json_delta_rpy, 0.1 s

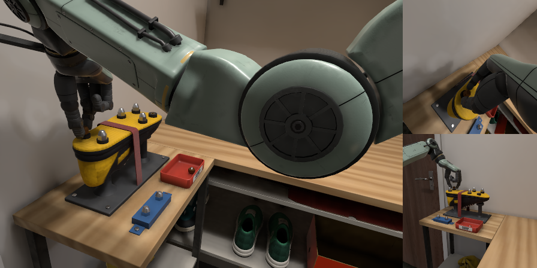R 775 121 176, 0 0 -100, 70 -71 0, 10, tips 20 36 148, 21 77 150, 8 53 90, -13 48 80. Camera 278 316 386, 61 -68 -39, -72 -69 9

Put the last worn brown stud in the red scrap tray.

{}
